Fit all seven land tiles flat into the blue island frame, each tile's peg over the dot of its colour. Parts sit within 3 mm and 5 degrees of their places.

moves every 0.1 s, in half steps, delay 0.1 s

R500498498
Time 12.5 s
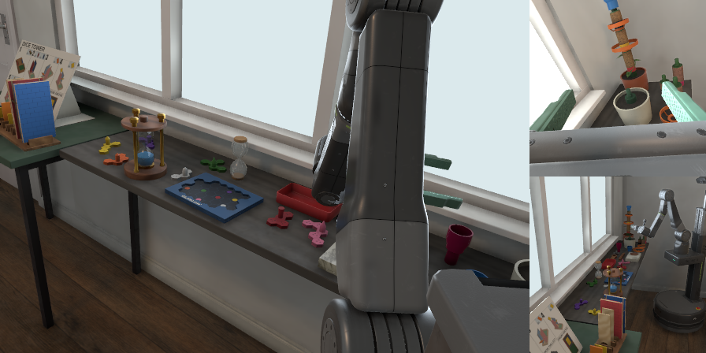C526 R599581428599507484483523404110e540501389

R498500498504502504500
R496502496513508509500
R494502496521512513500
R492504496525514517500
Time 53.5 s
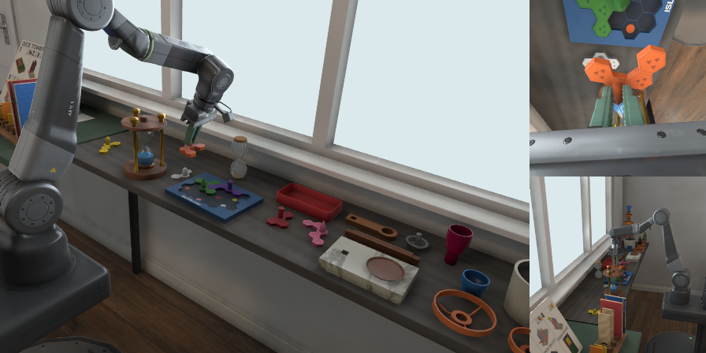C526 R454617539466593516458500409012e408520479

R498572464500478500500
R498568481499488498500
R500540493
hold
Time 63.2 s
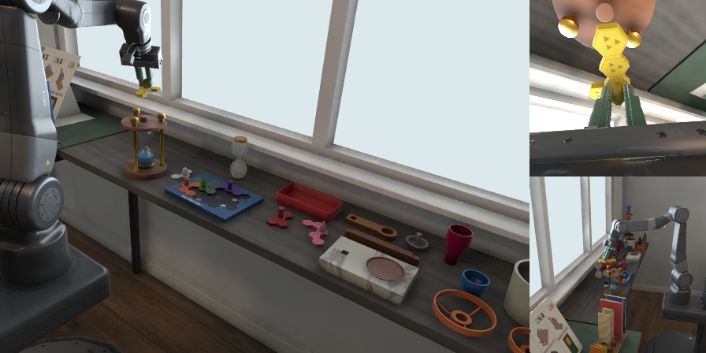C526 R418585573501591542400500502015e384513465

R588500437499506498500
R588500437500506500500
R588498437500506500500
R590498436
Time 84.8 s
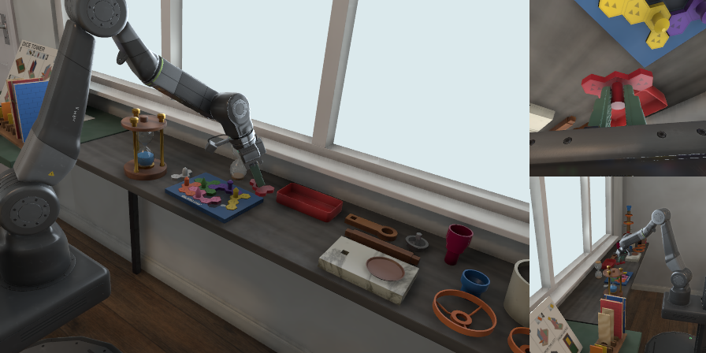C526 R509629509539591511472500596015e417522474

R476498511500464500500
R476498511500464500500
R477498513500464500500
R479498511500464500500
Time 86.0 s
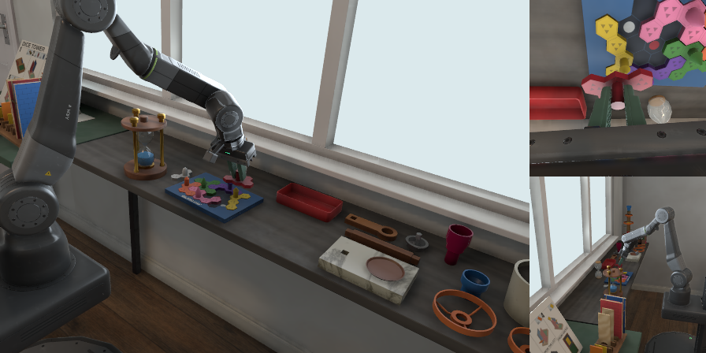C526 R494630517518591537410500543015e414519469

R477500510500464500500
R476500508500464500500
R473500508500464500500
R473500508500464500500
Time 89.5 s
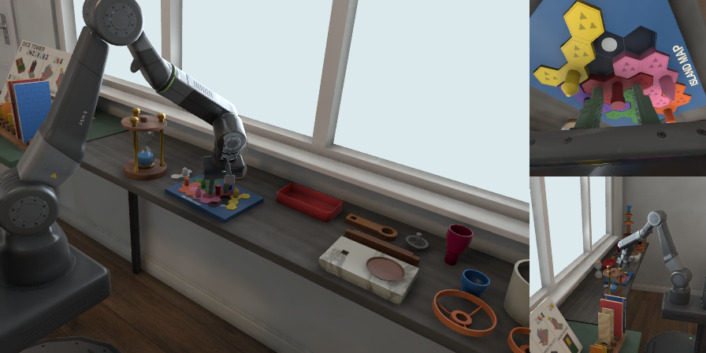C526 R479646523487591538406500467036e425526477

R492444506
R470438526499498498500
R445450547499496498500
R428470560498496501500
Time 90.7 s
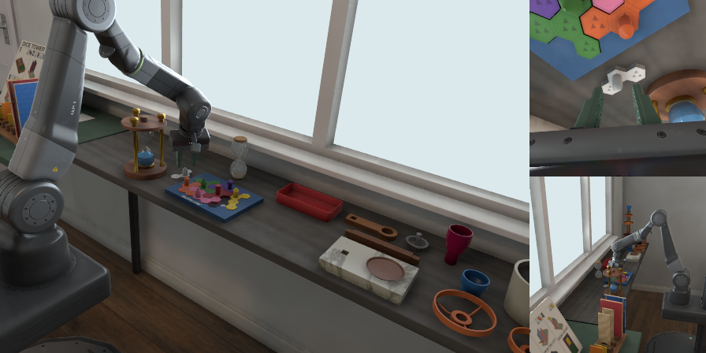C526 R451639550485593535408500461036e407522483

hold
R499502498
R496514505
R494528512
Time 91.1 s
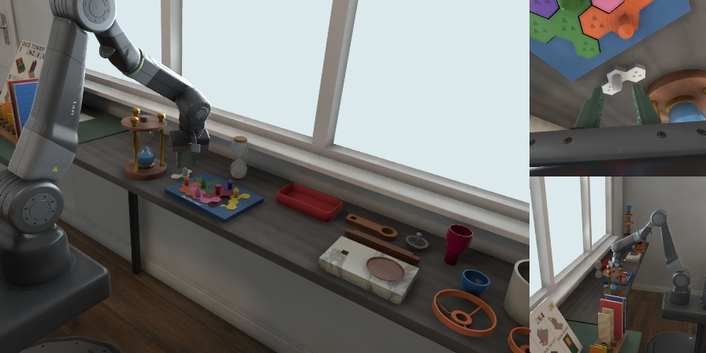C526 R451639550485592535408500461036e407522484

R492534516
R494530515
R496522511
R496512505
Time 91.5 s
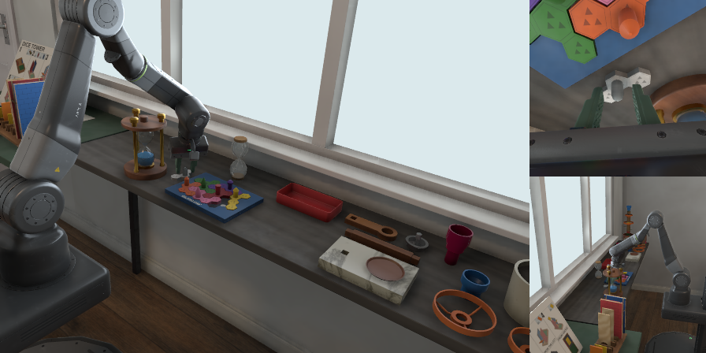C526 R450646554485592535408500461036e410524489

R497504502
hold
R499500498
hold
hold
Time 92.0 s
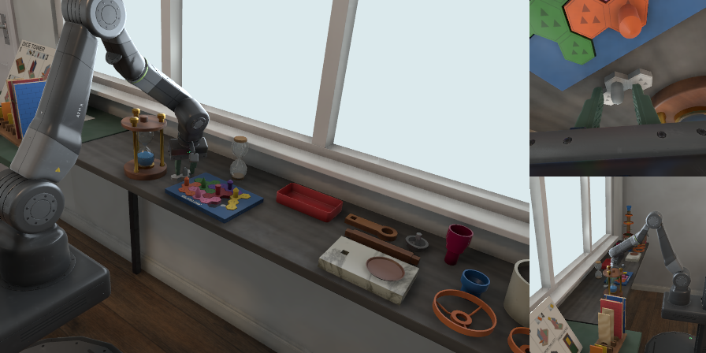C526 R449648554485592535408500461036e410525490

hold
hold
R500498497
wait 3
R499498498500500500464
hold
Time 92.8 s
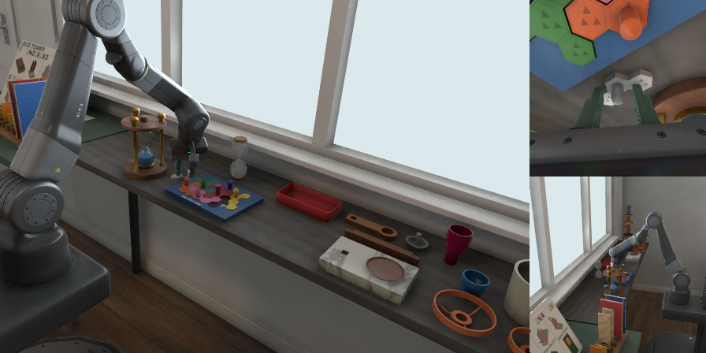C526 R449648554485592535408500461036e410525490

hold
hold
hold
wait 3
R499472498
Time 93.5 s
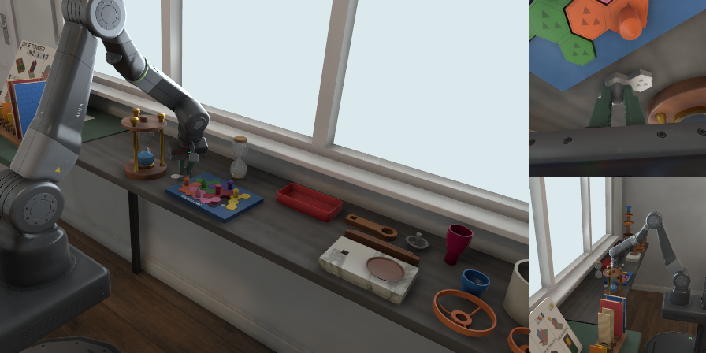C526 R449647554485592535408500461014e410525490

R502446496
R514428479
R529426462
R543444444500502500500
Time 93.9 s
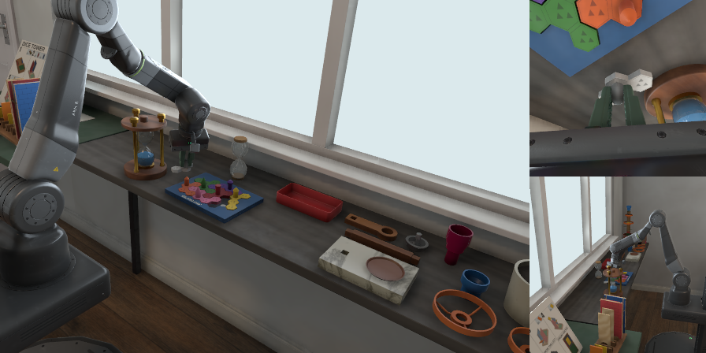C526 R450640553485592535408500461014e407522484

R555470430500504500500
R560486421500504500500
R562496420499504498500
R560500421
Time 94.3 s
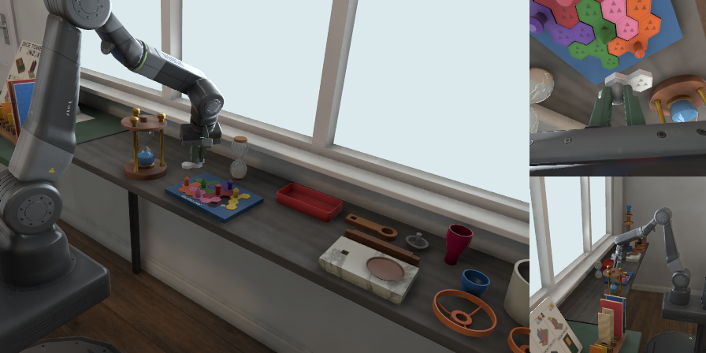C526 R462629538486592536407500463014e408519475

R561500422500504500500
R561502422
R557508423498504501500
R545514437
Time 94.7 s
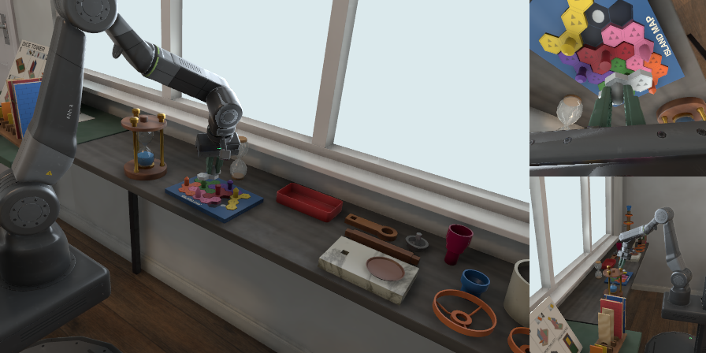C526 R476630520487592536406500465014e415520470

R534518456499502498500
R517512477
hold
hold
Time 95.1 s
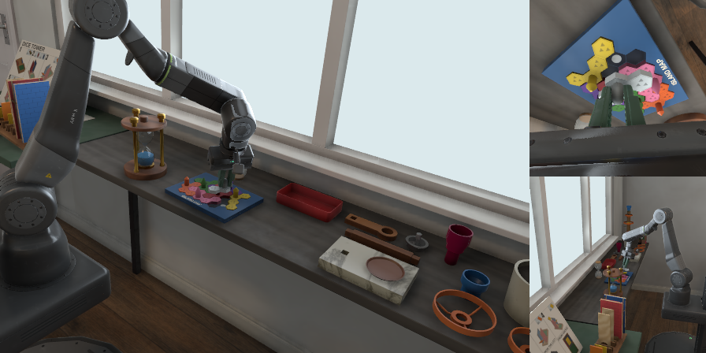C526 R484633510487592536406500467014e420522468

hold
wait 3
R498500501
hold
R497498500
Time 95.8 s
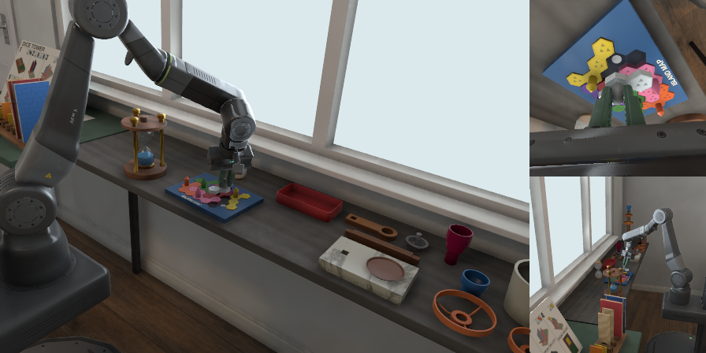C526 R484633510487593536406500467014e420522468

R497498500
hold
R497508500
R497524500
R497534500
R497534500
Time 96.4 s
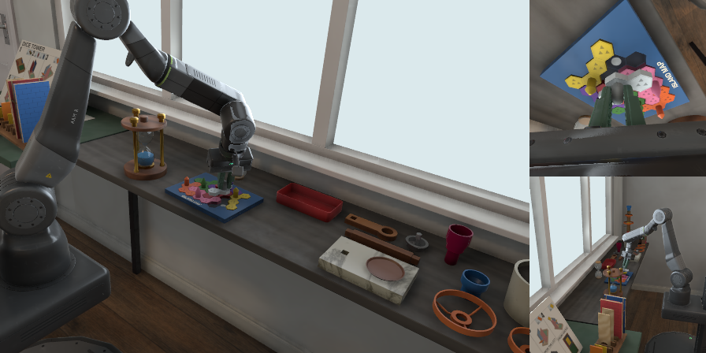C526 R484636510487593536406500467014e422522469

R499528498
R499520498
R497514500
R497510500
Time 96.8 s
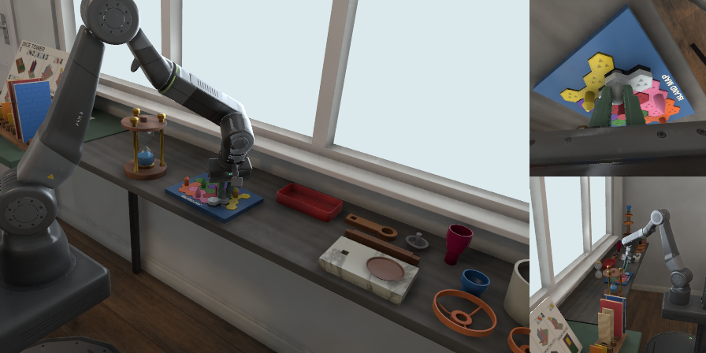C526 R484642510487592536406500467014e425524471

R499510498
R499512498
R499508498
hold
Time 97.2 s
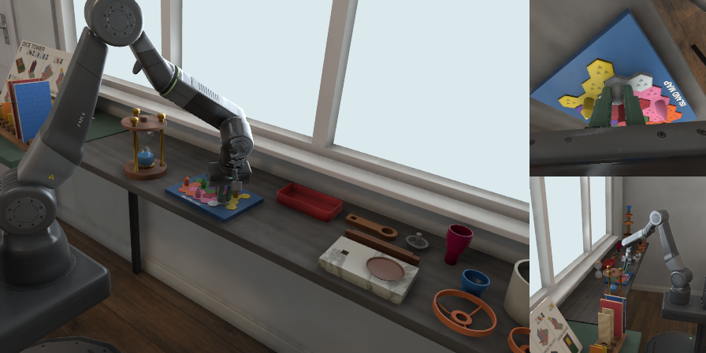C526 R484645510487593536406500467014e427525472

hold
R498500501500498500522
hold
hold
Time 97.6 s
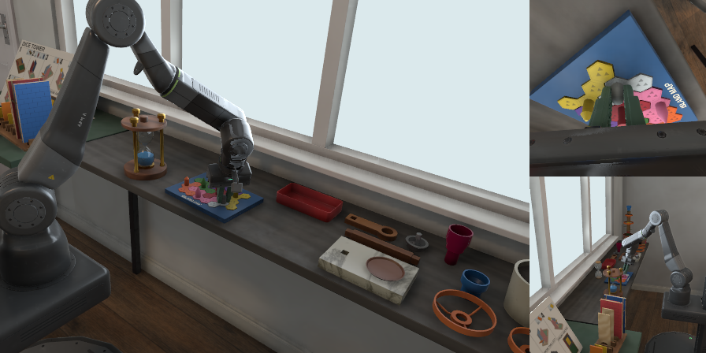C526 R484645510487592536406500467014e427525472

hold
hold
hold
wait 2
R497474500
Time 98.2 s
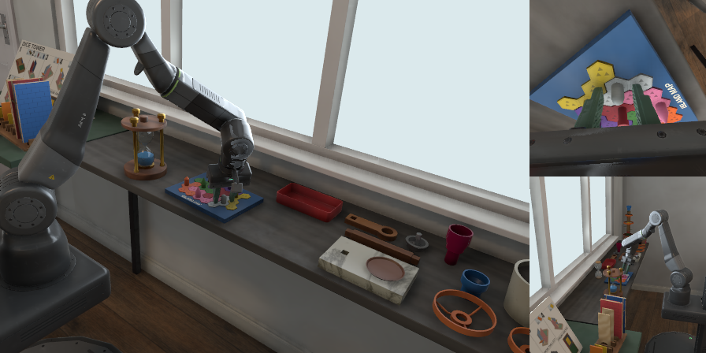C526 R484646510487592536406500466036e427526472

R499448498
R498426494
R496412488
R495406481
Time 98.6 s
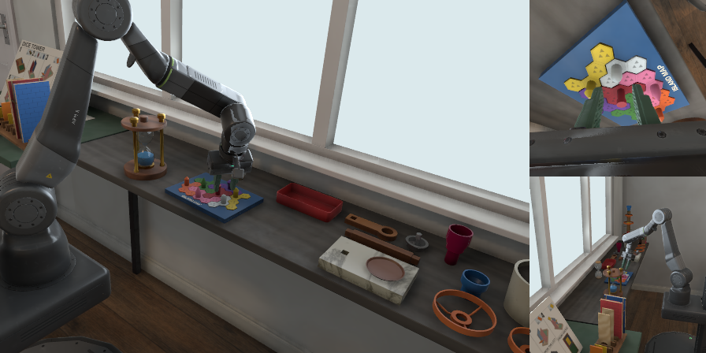C526 R484633509487593536406500466036e422522469

R496410475
R496426475
R495444481
R497470490
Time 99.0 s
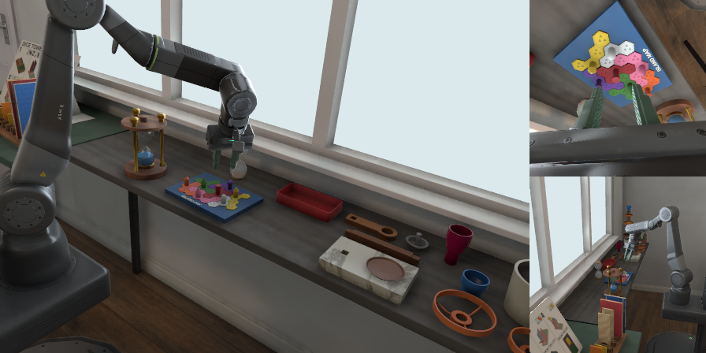C526 R483615504487593536406500466036e412518463

hold
R498500501
hold
hold
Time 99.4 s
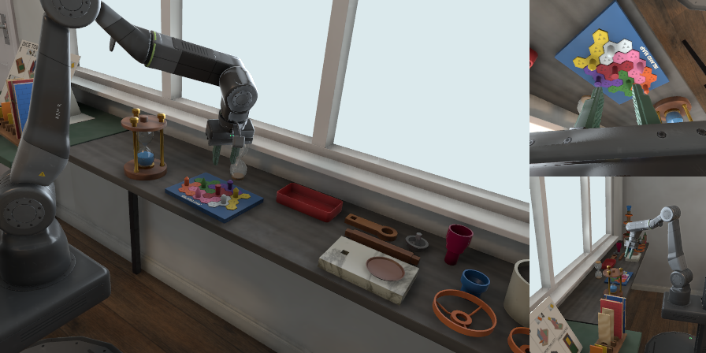C526 R483613504487592536406500466036e410517461

hold
hold
hold
hold
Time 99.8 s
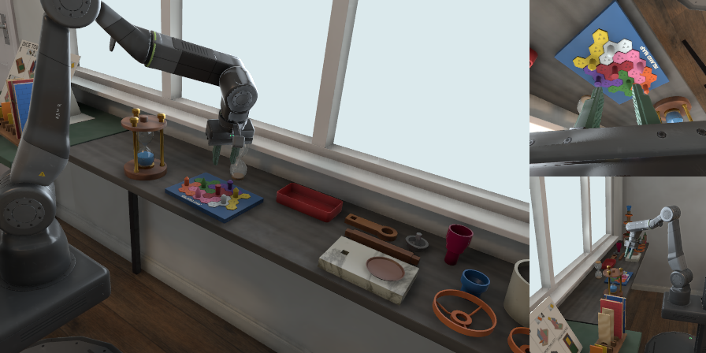C526 R483613504487592536406500466036e410517461

hold
hold
hold
hold
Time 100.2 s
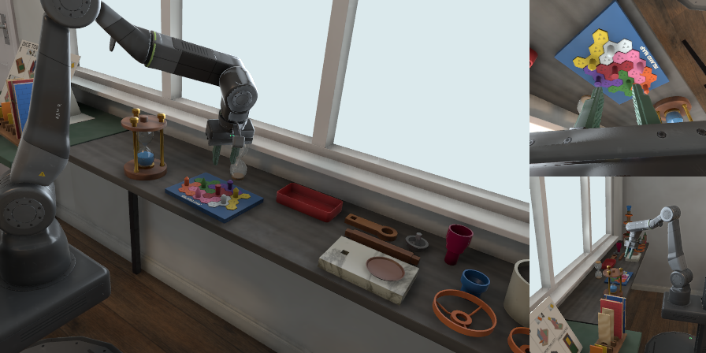C526 R483613504487592536406500466036e410517461

done
